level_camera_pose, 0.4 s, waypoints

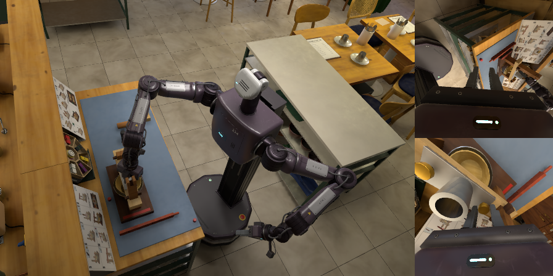R -207 1286 681, -8 98 -18, 92 0 -38, 28. L 322 1280 456, -69 69 19, -72 -68 -14, 23. Base. Camera 1490, 11 79 61, 99 -13 0
R448822420492598482592500462028 L580820364431569519428432486023 B500500500

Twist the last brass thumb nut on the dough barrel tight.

R448822420506598481596500529039
